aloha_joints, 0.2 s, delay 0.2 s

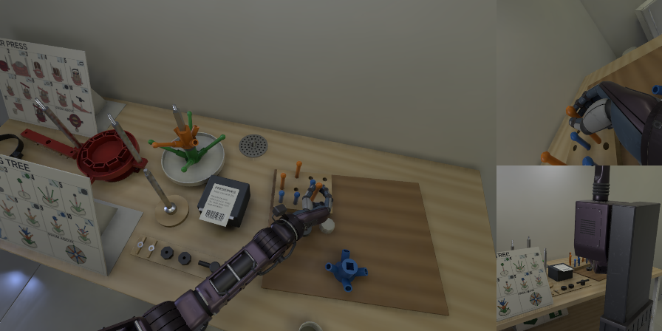R joints 15 13 46 70 0 -8 86, 497 -574 126, 97 -17 -15, -19 -98 -6, 8, tips 13 29 104, 20 50 105, 5 49 105, -8 34 49, -18 34 44. Torso joints 749. Base. Camera 147 -438 747, 56 6 -83, 4 -100 -5
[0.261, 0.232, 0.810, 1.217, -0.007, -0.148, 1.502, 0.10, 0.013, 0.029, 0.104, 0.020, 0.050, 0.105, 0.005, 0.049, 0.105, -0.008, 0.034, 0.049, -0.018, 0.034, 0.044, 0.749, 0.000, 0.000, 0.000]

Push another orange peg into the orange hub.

[0.165, 0.478, 0.652, 1.311, 0.317, -0.494, 1.696, 0.00, 0.014, 0.040, 0.101, 0.019, 0.045, 0.103, 0.005, 0.044, 0.102, -0.008, 0.035, 0.047, -0.018, 0.035, 0.043, 0.749, 0.000, 0.000, 0.000]
